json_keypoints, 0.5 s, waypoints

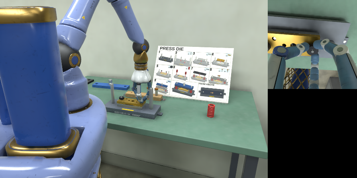R 310 -257 69, -1 1 -100, -72 -70 0, 17, tips 0 -16 146, 16 2 145, -11 13 145. Base. Camera -652 -258 469, 94 3 -34, 3 -100 -3
{"arm": {"points": [310.7, -258.3, 188.6, 323.0, -244.6, 68.6, 296.6, -270.2, 68.6], "thumb": [0.0, -15.9, 145.5], "index": [15.9, 1.7, 145.2], "middle": [-10.9, 13.5, 145.5]}, "base": [0.0, 0.0, 0.000]}

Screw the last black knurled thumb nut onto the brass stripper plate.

{"arm": {"points": [310.6, -257.9, 189.5, 321.8, -241.2, 69.3, 296.9, -274.5, 69.6], "thumb": [0.0, -19.1, 145.3], "index": [18.3, 3.0, 145.4], "middle": [-13.2, 15.3, 145.4]}}
